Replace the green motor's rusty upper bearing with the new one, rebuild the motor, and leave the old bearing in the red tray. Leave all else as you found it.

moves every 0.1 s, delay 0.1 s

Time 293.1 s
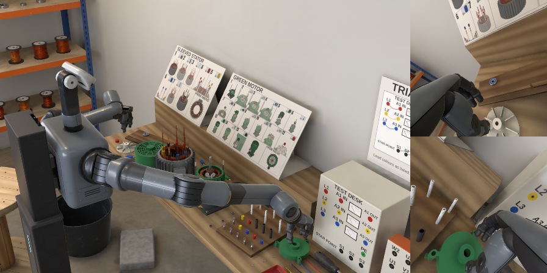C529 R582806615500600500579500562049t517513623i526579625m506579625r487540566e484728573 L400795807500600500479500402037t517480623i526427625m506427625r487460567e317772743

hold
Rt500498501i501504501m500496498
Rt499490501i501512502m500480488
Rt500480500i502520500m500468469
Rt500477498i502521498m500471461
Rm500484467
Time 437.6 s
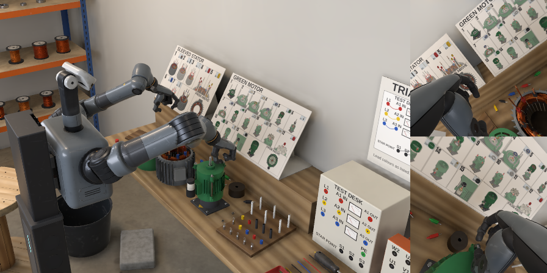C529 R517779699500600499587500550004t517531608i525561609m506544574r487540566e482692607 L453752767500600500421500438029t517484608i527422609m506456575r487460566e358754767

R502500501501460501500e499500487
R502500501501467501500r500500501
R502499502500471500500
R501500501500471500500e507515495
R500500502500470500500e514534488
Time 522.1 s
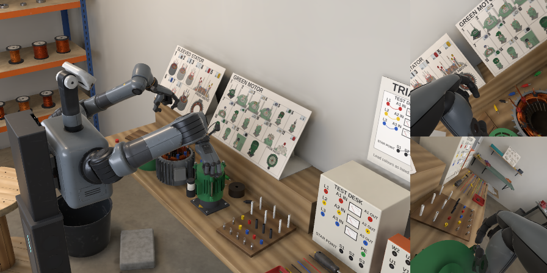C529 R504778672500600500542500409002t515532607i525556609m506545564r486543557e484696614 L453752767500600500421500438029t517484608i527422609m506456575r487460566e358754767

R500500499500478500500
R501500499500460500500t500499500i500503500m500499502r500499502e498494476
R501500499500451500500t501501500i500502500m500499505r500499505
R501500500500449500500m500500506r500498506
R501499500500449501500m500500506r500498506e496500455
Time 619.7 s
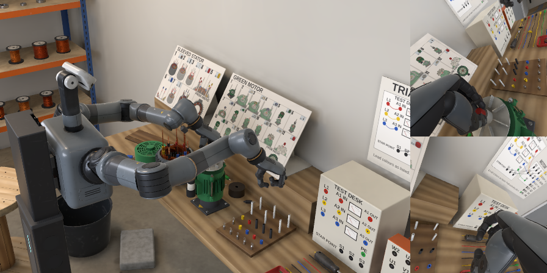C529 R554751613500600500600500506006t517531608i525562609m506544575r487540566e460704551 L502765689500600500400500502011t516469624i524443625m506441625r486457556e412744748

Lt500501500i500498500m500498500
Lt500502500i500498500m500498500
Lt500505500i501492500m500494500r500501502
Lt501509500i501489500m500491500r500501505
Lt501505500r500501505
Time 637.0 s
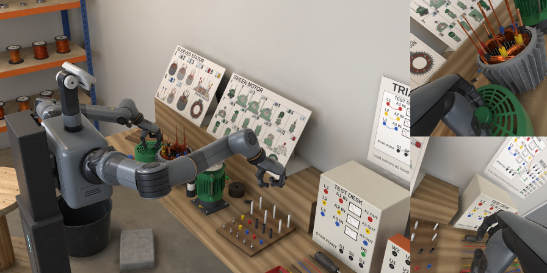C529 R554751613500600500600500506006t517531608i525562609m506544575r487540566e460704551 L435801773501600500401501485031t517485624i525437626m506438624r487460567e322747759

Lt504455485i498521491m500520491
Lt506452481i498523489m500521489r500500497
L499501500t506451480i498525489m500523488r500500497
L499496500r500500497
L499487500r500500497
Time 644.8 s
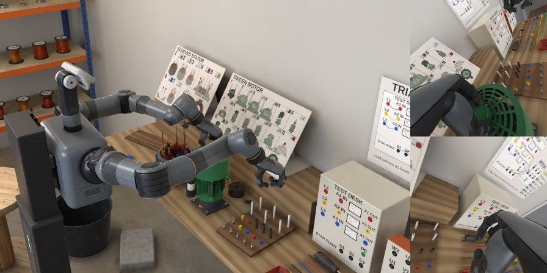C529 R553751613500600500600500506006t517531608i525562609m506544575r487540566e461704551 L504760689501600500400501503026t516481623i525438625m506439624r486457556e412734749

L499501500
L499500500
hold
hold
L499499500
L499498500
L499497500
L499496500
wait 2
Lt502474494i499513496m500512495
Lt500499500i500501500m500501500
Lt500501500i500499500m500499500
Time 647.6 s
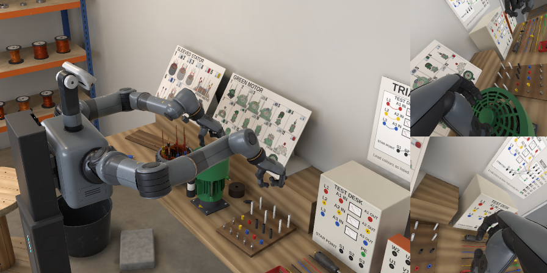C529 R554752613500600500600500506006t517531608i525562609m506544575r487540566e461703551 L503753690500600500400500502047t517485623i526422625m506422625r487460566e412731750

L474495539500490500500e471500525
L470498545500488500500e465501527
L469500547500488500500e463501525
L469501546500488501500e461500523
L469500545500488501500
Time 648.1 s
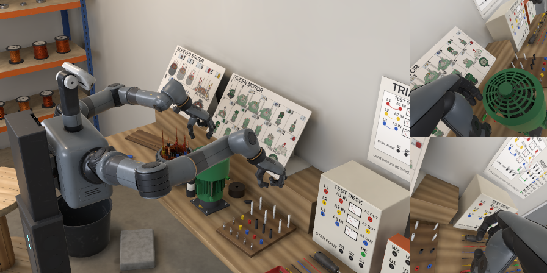C529 R554751613500600500600500506006t517531608i525562609m506544575r487540566e461704551 L489751711501600500401501483047t517485623i526422625m506422625r487460566e394731763

L469501546500488501500
L470500546500489500500
L469501546500489501500
L469500545500488501500
L469500546501488501500e455490506
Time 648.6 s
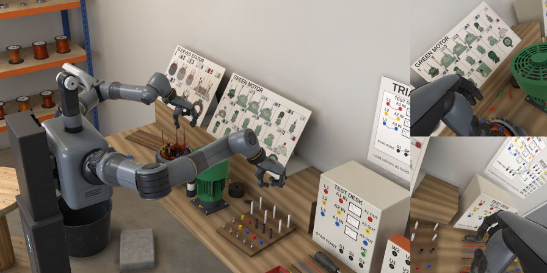C529 R554751613500600500600500506006t517531608i525562609m506544575r487540566e461704551 L474751733501600499406500465047t517485623i526422625m506422625r487460566e375731769

L470500546501488501500e455487503
L470500546500488500500e455485499
L469501545500488500500
L469500546500488500500
L477499535500491501500
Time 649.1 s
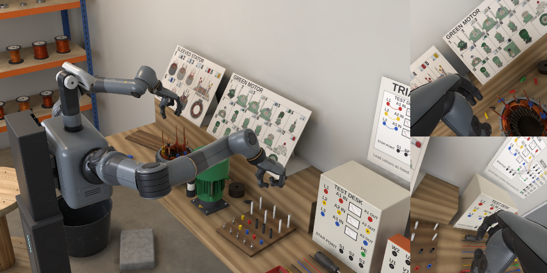C529 R554751613500600500600500506006t517531608i525562609m506544575r487540566e461704551 L456751760501600500418500443047t517485623i526422625m506422625r487460566e346722769

L489500517
hold
L501500500
hold
hold
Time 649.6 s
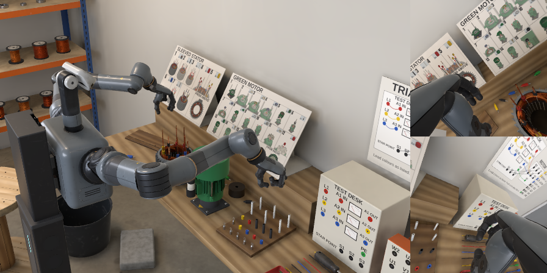C529 R554752613500600500600500506006t517531608i525562609m506544575r487540566e460704551 L451751767500600500421500438047t517485623i526422625m506422625r487460566e343721768

hold
hold
hold
hold
hold
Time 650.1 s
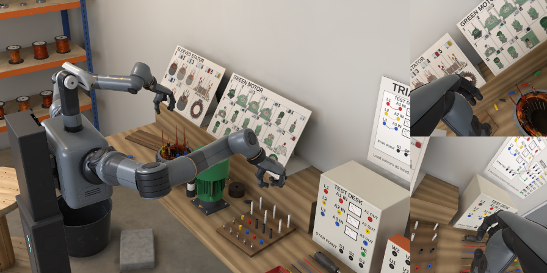C529 R554752613500600500600500506006t517531608i525562609m506544575r487540566e460704551 L451751767500600500421500438047t517485623i526422625m506422625r487460566e343721768

hold
hold
hold
hold
hold
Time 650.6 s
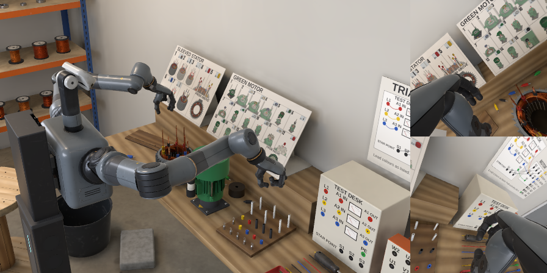C529 R554751613500600500600500506006t517531608i525562609m506544575r487540566e460704551 L451751767500600500421500438047t517485623i526422625m506422625r487460566e343721768

done
